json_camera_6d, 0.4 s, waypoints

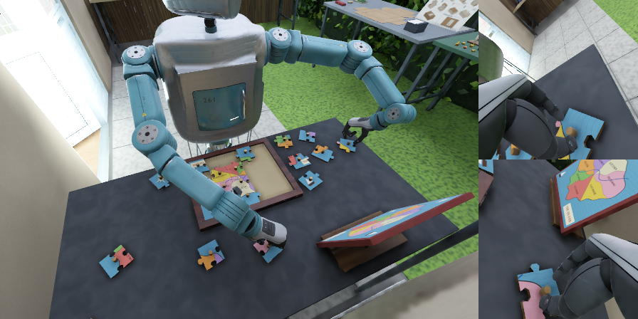R 88 244 635, 1 66 75, 99 10 -11, 15, tips 15 26 125, 15 68 126, 6 43 74. L 474 -86 922, 0 66 75, 66 56 -50, 16, tips 15 -25 124, 15 -69 126, 6 -44 74. Base. Camera 677, -1 -66 -75
{"right": {"position": [0.088, 0.244, 0.635], "rotation": [0.148, -0.741, 0.655, 0.989, 0.104, -0.107], "gripper": 0.015, "thumb": [0.015, 0.026, 0.125], "index": [0.015, 0.068, 0.126], "middle": [0.006, 0.043, 0.074]}, "left": {"position": [0.474, -0.086, 0.922], "rotation": [0.751, -0.496, 0.437, 0.661, 0.559, -0.501], "gripper": 0.016, "thumb": [0.015, -0.025, 0.124], "index": [0.015, -0.069, 0.126], "middle": [0.006, -0.044, 0.074]}, "base": [0.000, 0.000, 0.000]}

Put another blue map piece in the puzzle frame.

{"right": {"position": [0.088, 0.246, 0.638], "rotation": [0.148, -0.741, 0.655, 0.989, 0.103, -0.107], "gripper": 0.012, "thumb": [0.015, 0.030, 0.125], "index": [0.015, 0.065, 0.126], "middle": [0.006, 0.043, 0.074]}, "left": {"position": [0.474, -0.085, 0.922], "rotation": [0.751, -0.498, 0.434, 0.661, 0.557, -0.503], "gripper": 0.016, "thumb": [0.015, -0.024, 0.124], "index": [0.015, -0.068, 0.126], "middle": [0.006, -0.043, 0.074]}, "base": [0.000, 0.000, 0.000]}
